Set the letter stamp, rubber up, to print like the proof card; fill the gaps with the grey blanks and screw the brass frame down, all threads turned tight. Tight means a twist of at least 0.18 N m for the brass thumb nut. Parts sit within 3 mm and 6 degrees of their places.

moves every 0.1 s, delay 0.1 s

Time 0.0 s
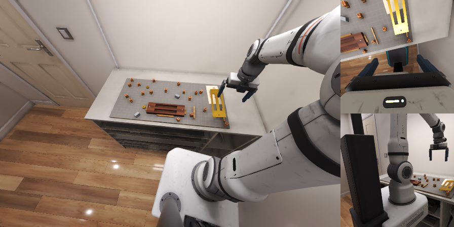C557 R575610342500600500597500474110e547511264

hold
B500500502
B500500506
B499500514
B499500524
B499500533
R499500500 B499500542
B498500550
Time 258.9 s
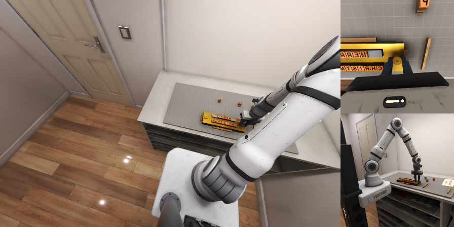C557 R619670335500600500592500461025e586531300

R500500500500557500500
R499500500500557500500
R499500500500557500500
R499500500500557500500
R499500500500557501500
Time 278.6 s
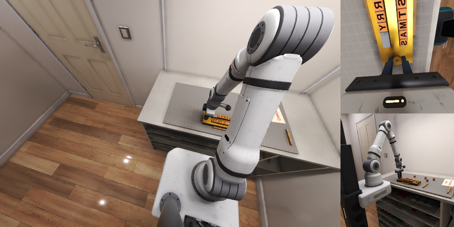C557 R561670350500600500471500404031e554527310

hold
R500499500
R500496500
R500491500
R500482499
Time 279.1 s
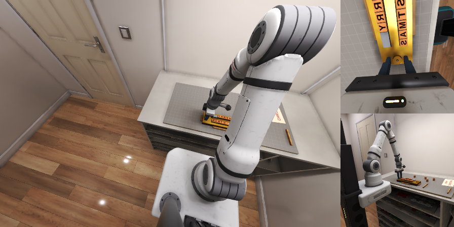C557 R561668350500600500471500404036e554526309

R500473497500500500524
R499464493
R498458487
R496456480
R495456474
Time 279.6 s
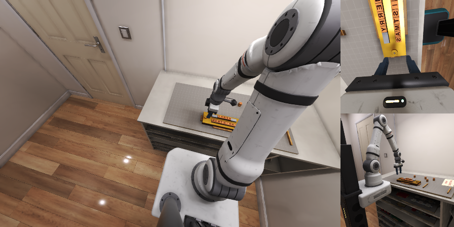C557 R561652346500600500471500404054e551519295

R495462474
R496468478
R497479486
R499487493
hold
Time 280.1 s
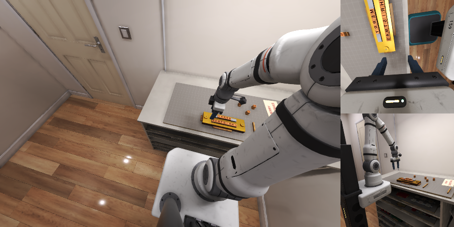C557 R559635336500600500471500404060e547512271

R500499500
hold
hold
hold
hold
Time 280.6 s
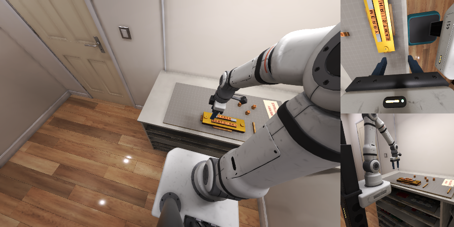C557 R559634335500600500471500404060e547511269

hold
hold
hold
hold
hold
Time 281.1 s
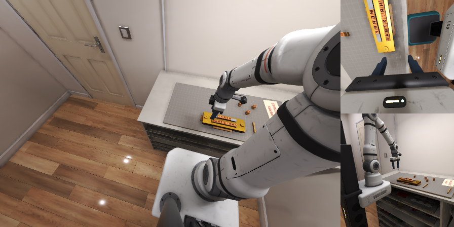C557 R559635335500600500471500404060e546511269

done
